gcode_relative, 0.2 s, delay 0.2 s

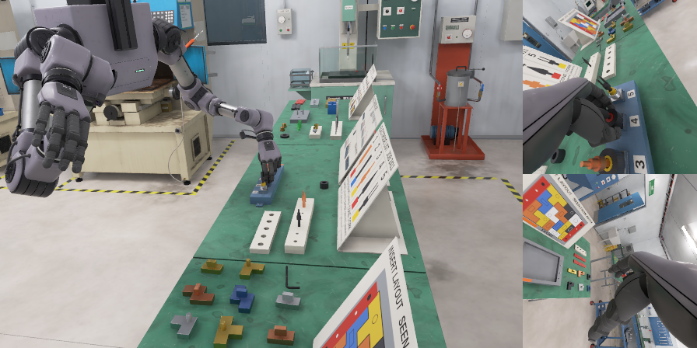R 483 -506 443, 3 -57 -82, 95 -23 19, 96, tips 15 -12 123, 26 105 124, 5 106 125, -16 106 122, -40 102 103. L 344 354 62, 0 0 -100, -69 72 0, 28, tips 16 -26 124, 23 -70 125, 5 -69 125, -12 -43 56, -28 -40 51. Base. Camera 1120 -871 666, -51 78 -38, 85 53 -6

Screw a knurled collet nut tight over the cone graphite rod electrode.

T2 G91 G1 X0.7 Y-0.3 Z0.2 A-0.4 B0.4 C22.4 S33.8
T2 M100 (thumb) -0.2 3.1 0.1
T2 M100 (index) 0.1 -2.8 0.1
T2 M100 (middle) 0.0 -3.0 0.1
